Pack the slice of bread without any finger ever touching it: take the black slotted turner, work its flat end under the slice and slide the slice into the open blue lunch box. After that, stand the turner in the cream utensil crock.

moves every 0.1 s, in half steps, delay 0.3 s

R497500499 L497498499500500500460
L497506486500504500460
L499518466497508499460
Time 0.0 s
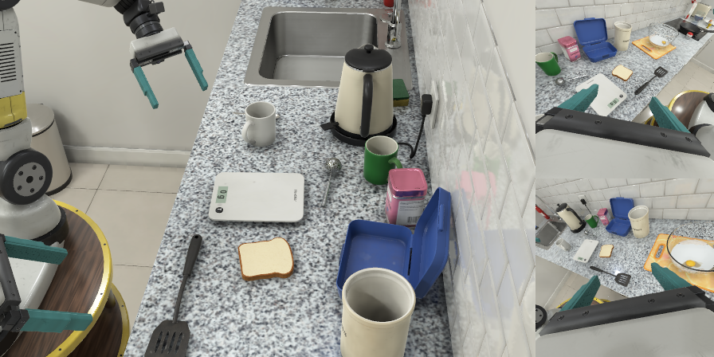C541 R427670391560568542546513412110e325613425 L446692544543559432414504449110e367614529

R498498501 L504534442495514497500
L504548418493518498460
L503556404493522498476
L503560398493524498500
L503562398493526498500
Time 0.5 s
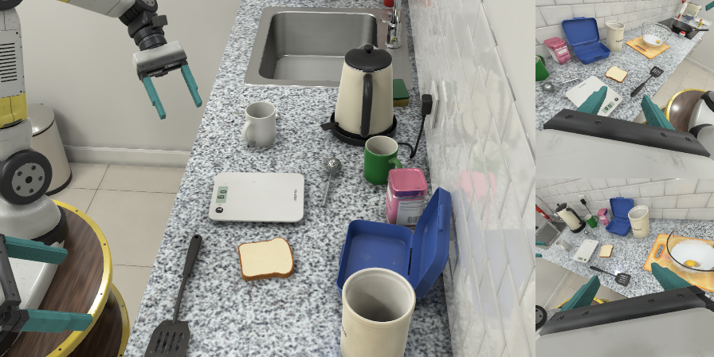C541 R428670391560568542546513412110e325613425 L447699532536556426409503458056e369614530

L503562398491526499500
L501562398491526499500
L501562398492524501500
L501562396492524501500
L499562399492526501500
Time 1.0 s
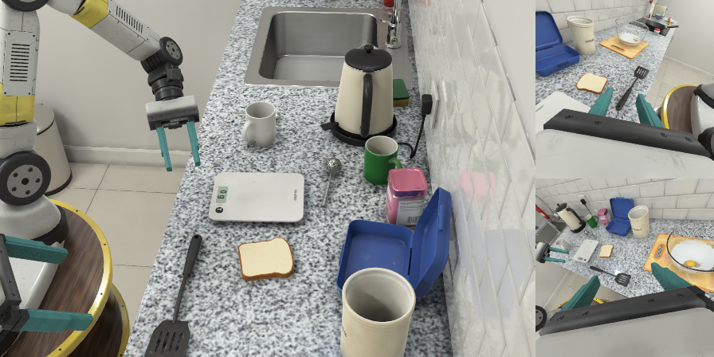C541 R428670391560568542546513412110e325613425 L449717503517549415402502482050e382619537

L500560405494524500500
L500556413494522500500e582552517
L500546430494518500500
L498532452496512501500
L497516473498506501500
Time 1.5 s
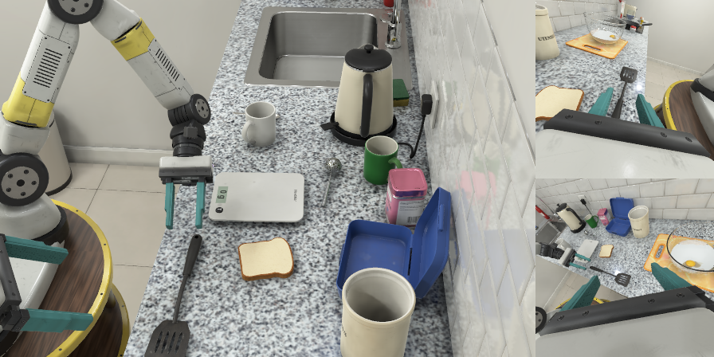C541 R428670391560568542546513412110e325613425 L449734476495542410400500505050e405631542

hold
L498500501
hold
hold
hold
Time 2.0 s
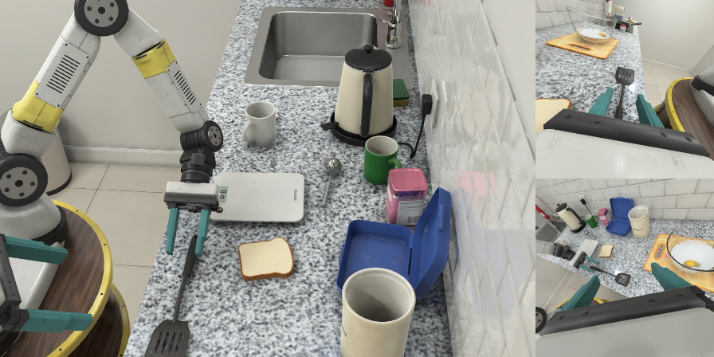C541 R427670391560568542546513412110e325613425 L449739469489540409401500511050e412636543

hold
L498496501
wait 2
L497502499
L497518491
L496536482
